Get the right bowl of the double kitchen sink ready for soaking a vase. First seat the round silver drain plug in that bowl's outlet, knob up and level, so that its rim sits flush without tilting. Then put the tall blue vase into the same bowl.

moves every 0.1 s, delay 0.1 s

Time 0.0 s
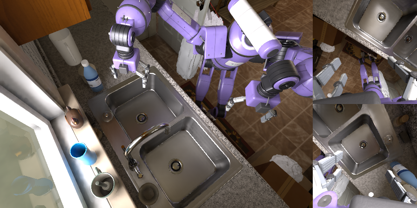C562 R472667373500600500402500518128e498619452 L593664330500600500402500518128e676618337

hold
R498502499500501500500
R491508496499503499500
R480519491496507499500e490512496
R467531486495512499500e485520493
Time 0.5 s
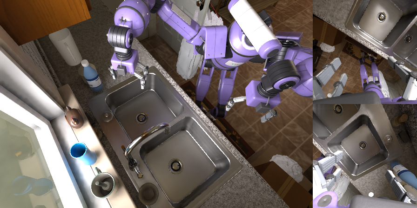C562 R469670372501600499402501521128e497620451 L593664330500600500402500518128e676618337

R458542482494515499500e482525487
R453553480494517499500e481529483
R451559479495518501500e482530480
R453560479497518503500e484529477
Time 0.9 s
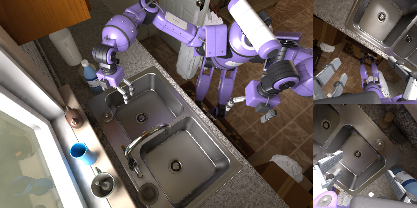C562 R451690364502600490410506543128e490631446 L593664330500600500402500518128e676618337

R459557481498515505500e487526477
R466550484498512506500e491520480
R473539487499509506500e494516483
R482525492499506505500
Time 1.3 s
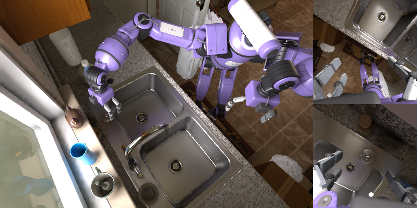C562 R434713356494599488421503561128e483643435 L593664330500600500402500518128e676618337

R491512495499503503500
hold
R500500500
R500500500500500501500
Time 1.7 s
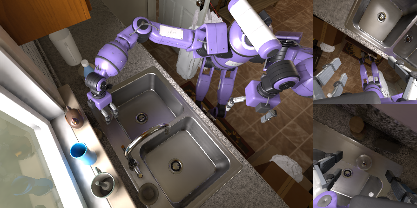C562 R430718354490599488424500565128e482646431 L593664330500600500402500518128e676618337

hold
R500502500500500500460
R500506499500500500460
R499510499500500500460
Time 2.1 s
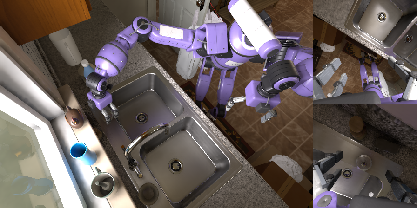C562 R430719354490599488424500565128e482646431 L593664330500600500402500518128e676618337

R499511498
R499511498
R499511499500500501460
R499508499500500501460
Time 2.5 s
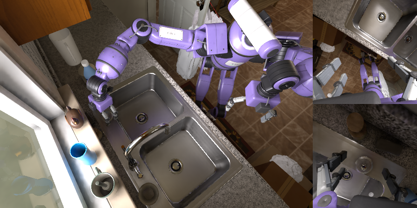C562 R430724353490599488424500565102e482647430 L593664330500600500402500518128e676618337

R499504500500500500460
R500501500500500500460
R500500500500500500460
R500500500500500500460
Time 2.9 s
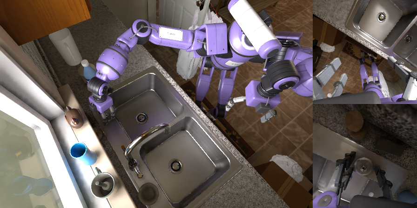C562 R430725353489599488424499565058e482648429 L593664330500600500402500518128e676618337

R500500500500500500465
hold
hold
hold
